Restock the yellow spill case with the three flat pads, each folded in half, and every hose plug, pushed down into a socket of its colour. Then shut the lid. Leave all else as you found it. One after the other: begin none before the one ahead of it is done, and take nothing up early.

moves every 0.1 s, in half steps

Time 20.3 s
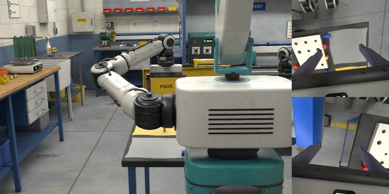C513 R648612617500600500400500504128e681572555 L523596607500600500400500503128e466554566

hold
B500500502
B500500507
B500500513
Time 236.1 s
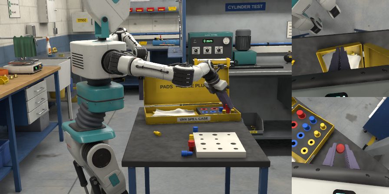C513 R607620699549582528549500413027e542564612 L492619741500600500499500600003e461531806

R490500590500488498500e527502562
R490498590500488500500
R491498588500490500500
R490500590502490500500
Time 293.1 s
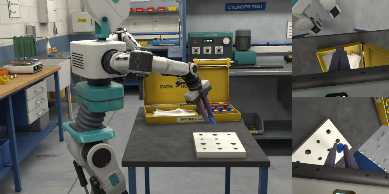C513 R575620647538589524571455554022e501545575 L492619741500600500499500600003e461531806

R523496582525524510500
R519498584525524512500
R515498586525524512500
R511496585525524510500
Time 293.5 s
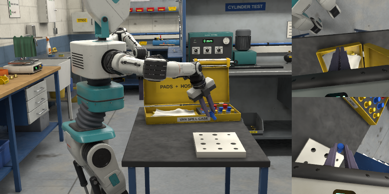C513 R579620666535587534583454531022e514552581 L492619741500600500499500600003e461531806

R507496585525524510500
R505498585527526510500
R505498587527526512500
R505498587525524512500
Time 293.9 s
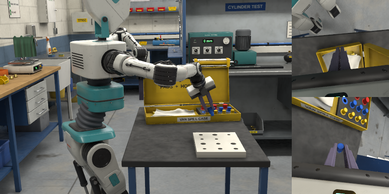C513 R580619685535582544591458505022e523559588 L492619741500600500499500600003e461531806

R505498585525524510500
R505498585527524510500e535522539
R505496585527524512500
R505496585525524512500
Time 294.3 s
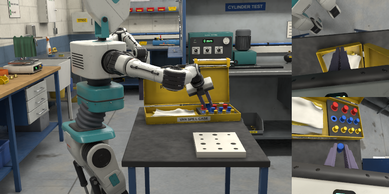C513 R581619701537577552593467483022e532565597 L492619741500600500499500600003e461531806

R503498585525526512500
R503496585525526510500
R503496585527524510500
R503502585527524510500
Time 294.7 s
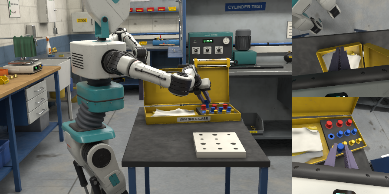C513 R582618721541570558590481461022e538573610 L492619741500600500499500600003e461531806

R505508581525524512500
R504516575523522510500
R503522564519518508500e505540555
R500530546512510505500e503528540
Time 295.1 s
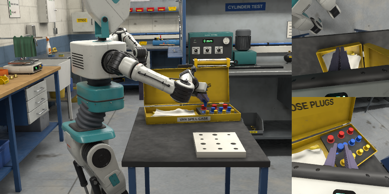C513 R583622740546562564582498442022e541583623 L492619741500600500499500600003e461531806

R500534526
R501530512
R500522504
R500512500
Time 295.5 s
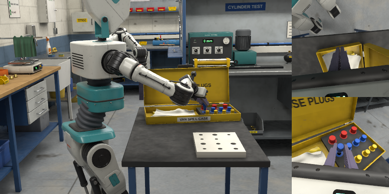C513 R583628743546561564581500441022e540587626 L492619741500600500499500600003e461531806

R500504500
hold
hold
R498500500500502500500
R498502498
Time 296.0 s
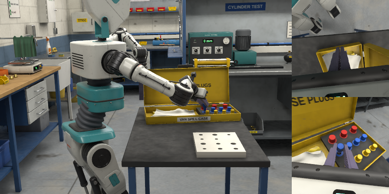C513 R583629743547561564581500441022e540587626 L492619741500600500499500600003e461531806

R500504498
R502508500
R500510500
R498512500
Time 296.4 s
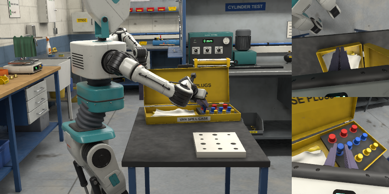C513 R583630743547561564580500441022e539588626 L492619741500600500499500600003e461531806

R500512500
R500510500
R500506500
hold
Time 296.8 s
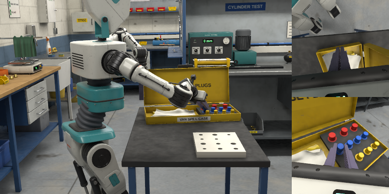C513 R583632743547561564580500441022e539589626 L492619741500600500499500600003e461531806

hold
R500506500
R500512500
R500514500
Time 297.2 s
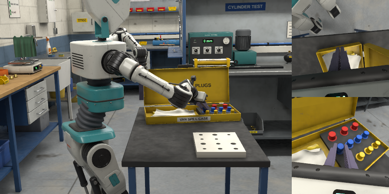C513 R583634743547561564580500441022e539589627 L492619741500600500499500600003e461531806

R500514500
R500516500
R500516500
hold
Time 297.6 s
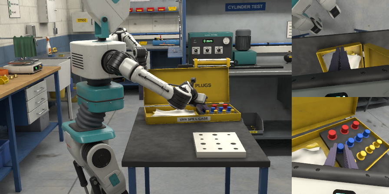C513 R583636743547561564581500441022e538591627 L492618741500600500499500600003e461531806

hold
R500506500
R500502500
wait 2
R498502500500500500515
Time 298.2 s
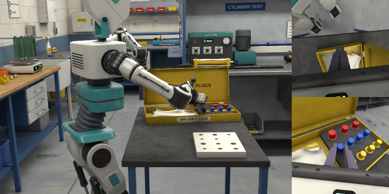C513 R583636743547561564580500441022e538591627 L492619741500600500499500600003e461531806

hold
hold
hold
hold
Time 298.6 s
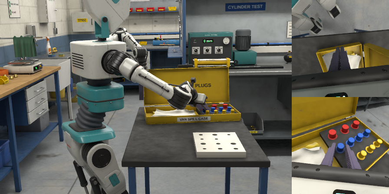C513 R583636743547561564580500441037e538591627 L492619741500600500499500600003e461531806

R502498500
hold
hold
hold
R498486496500500500504 L494500499500500500540
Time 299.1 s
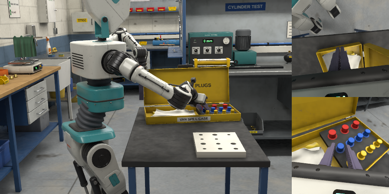C513 R583636743547561564580500441037e538591627 L492619741500600500499500600003e461531806

R497472494 L488500501500500500540
R495458492498504502500 L480498502500500500540
R493446493498512506500e513476507 L474498504500500500540
R492432497495522510500 L469498507500500500540
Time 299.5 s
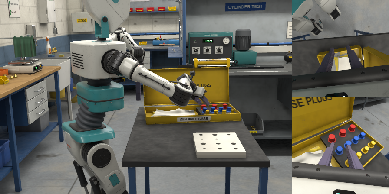C513 R582625741549563560576501435041e540587626 L487618742500600500499500600043e459530808

R490424503493530511500 L465498511500500500534
R489420507493534513500 L468496517
R489420509495536514500 L476496522e470492518
R487420509495536514500 L482498523
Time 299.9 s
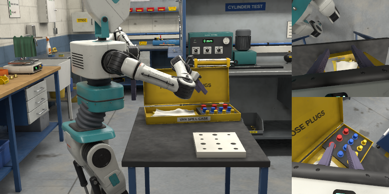C513 R579608743556571543557505418041e545582640 L481618746501600500499500600077e453529812

R487420511493534515500 L488500521
R487422517493534515500e516432594 L493500515
R486424521493536513500e515404584 L495498510
R488426523493536513500e505392581 L498498506
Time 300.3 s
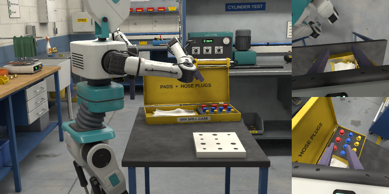C513 R577590747556579524532506406041e548567659 L480617749500600500499500600077e449529814

R488426529493534513500e493390580 L500500502
R485430539493534513500e475388586
R484438545493534513500e461396585
R486448551495532512500e446414590
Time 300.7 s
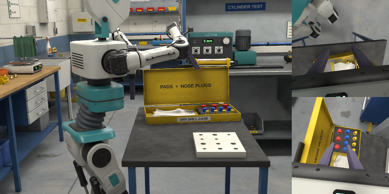C513 R573575756551586505506502400041e543543678 L480617749500600500499500600077e449529814

R487458553497528510500
R490472549497522508500
R492482542498514506500
R495488532
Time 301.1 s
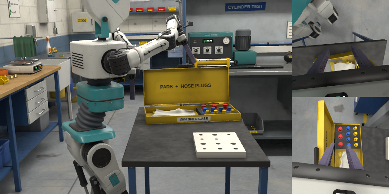C513 R571570766546589495491499400041e528533697 L480617749500600500499500600077e449529814

R498492522
R501498512
hold
hold
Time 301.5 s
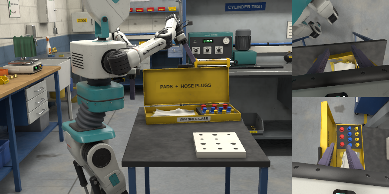C513 R570569768547588496491500400041e524532701 L480617749500600500499500600077e449529814

hold
B500500505
B500500519
R498500502 B500500537
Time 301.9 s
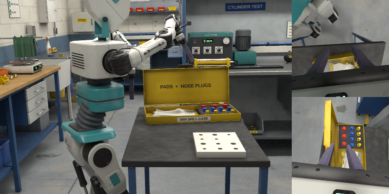C513 R568569773547588498495500400041e524532703 L477617751500600500495500600077e446529815

L498500502 B500500547
B500500545
B500500533
B500500515
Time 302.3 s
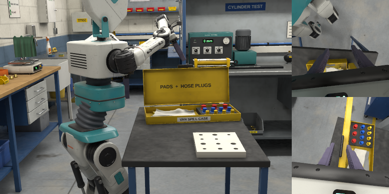C513 R556569789547588503507500400041e522532715 L470617756500600500483500599077e429529816

R504500498
hold
hold
L500500500
hold
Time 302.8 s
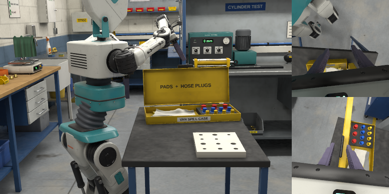C513 R557569789547588503507500400041e522532715 L470617756500600500483500599077e429529816

hold
R502508496
R502516494498500500500
R504524494
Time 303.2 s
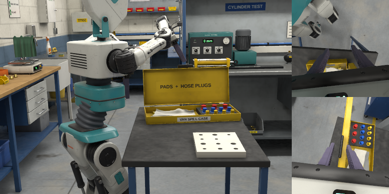C513 R557571788547588503507499400041e523533715 L470617756500600500483500599077e429529816

R502530494498500500500
R502530494496500500500
R502528496
R500522498498500500500
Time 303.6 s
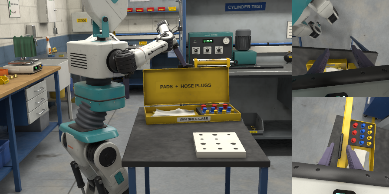C513 R558578787547588501507497400041e526537714 L470617756500600500483500599077e429529816

R500516498
hold
hold
R500502500500500500497
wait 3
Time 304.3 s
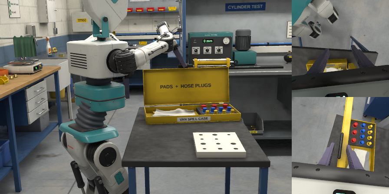C513 R558579787548588501507497400040e526538714 L470617756500600500483500599077e429529816

R500502500500500502497
R500502500500500502497
R500502500500500500497
R500500502500500500497
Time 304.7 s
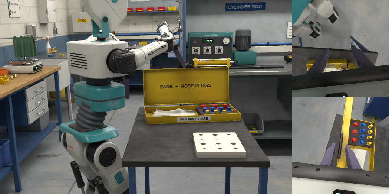C513 R558579787547588500507497400034e526538714 L470617756500600500483500599077e429529816

R500500502500500500497
R500502502500500500497
R500500500500500500497
R500500500500500500497
